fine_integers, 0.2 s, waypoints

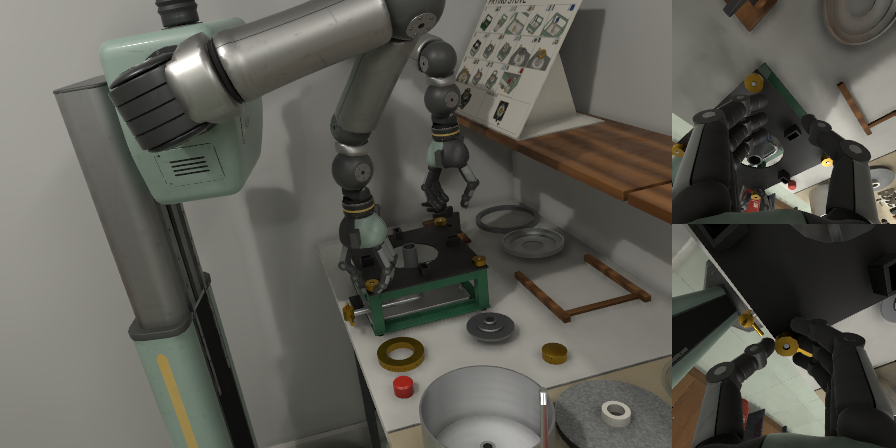R 297 -14 925, 0 -1 -100, 96 -27 0, 23, tips 0 -19 145, 23 17 146, 0 22 147, -23 17 146. L 501 203 982, 1 0 -100, 85 -53 0, 37, tips 0 28 145, 23 -26 147, 0 -26 146, -23 -26 146. Base. Camera 339 -950 1448, -9 92 -38, 99 2 -17
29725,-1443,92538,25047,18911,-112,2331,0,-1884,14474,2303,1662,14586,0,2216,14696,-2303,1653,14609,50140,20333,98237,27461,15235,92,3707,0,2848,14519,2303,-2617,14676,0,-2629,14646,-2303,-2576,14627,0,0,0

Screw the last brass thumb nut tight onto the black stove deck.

29839,-1359,92475,28838,12422,-142,727,0,-952,14114,2303,1352,14441,0,1098,14387,-2303,1274,14462,50155,20313,98238,27470,15239,99,3720,0,2876,14467,2303,-2650,14683,0,-2636,14640,-2303,-2611,14635,4,13,2
